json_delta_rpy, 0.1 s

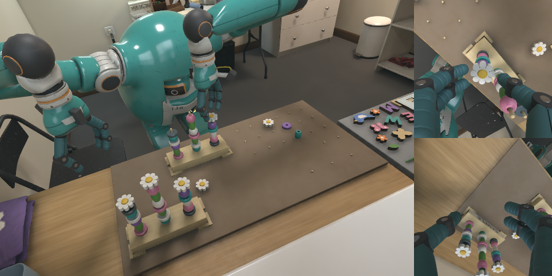R 401 -382 215, -1 1 -100, -54 84 1, 60, tips 0 -39 145, 12 38 147, -12 38 146. L 396 -48 173, 0 1 -100, 54 -84 0, 40, tips 0 29 145, 12 -28 147, -12 -28 147. Base. Camera 909 -345 581, -67 35 -65, 55 83 -12

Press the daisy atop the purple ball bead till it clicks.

{"right": {"grip": 0.48}, "left": {"position": {"x": 0.0, "y": 0.1, "z": -1.1}, "grip": 0.31}}
